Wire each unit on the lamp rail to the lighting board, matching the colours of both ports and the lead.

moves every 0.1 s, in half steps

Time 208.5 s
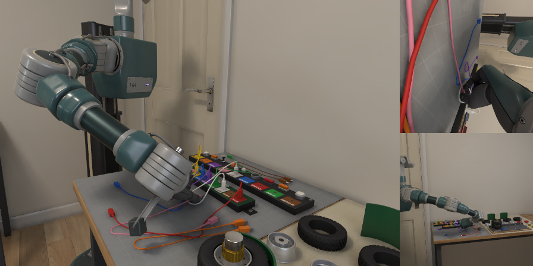C512 R495568392561561552436499577000t515536624i516557626m507544571r490540562l479539556e420500381

Rm500500497r500500497l500500498
Rt501509497m500500497r500500497l500500498
R500488503t501513495i502485494m500500497l500500498
R500466503t502517493i503481492m500500497r500501498l500501498
R499444506497502502500t502515494i503483493m500500497l500501498
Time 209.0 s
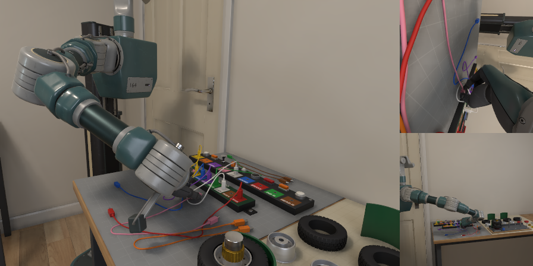C512 R495565391561561551436499577000t515536624i516556626m507544566r491540558l479540553e419499381

R500432510491510509500t502510497i502490497m500500497r499501498
R500430514489518515500t501509497i501492497m500501498r499501499l500501499
R501432519487522519500
R502442523486524522500i501491497r500502499
R502454528486526525500t501508498
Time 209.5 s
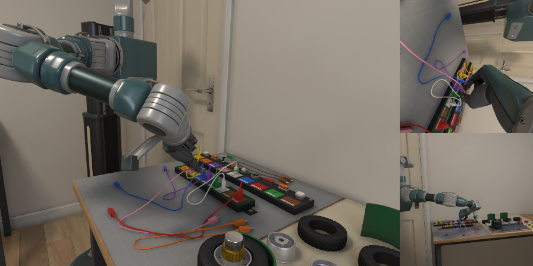C512 R496549394558574534449500586000t515536624i516557626m507545563r490542557l478541551e409488379

R502470530488526525500e486466498
R503486532491526526500
R505494531491526526500
R505496531491526526500
R504496534492526527500
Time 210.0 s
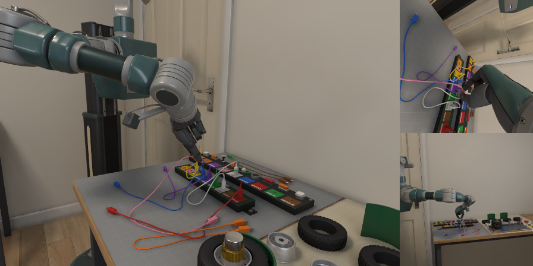C512 R496545401544589514471500596000t515536624i516556626m507545563r490543556l478541551e408481378

R506496533495526528500
R505496531497524527500
R505498528497524527500
R506496530497526527500
R506498530498526528500
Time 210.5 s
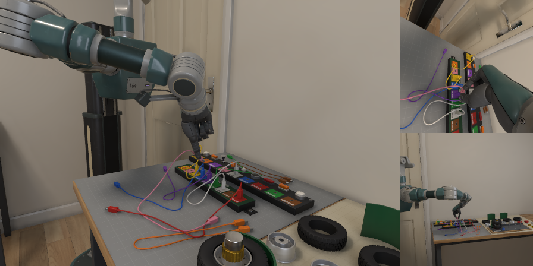C512 R497545408521598502495499600000t515536624i516556626m507545563r490543556l478541551e414477379

R506498530500526527500
R505498528502526528500
R505496528504526527500
R507498527504526527500
R507500527506526525500
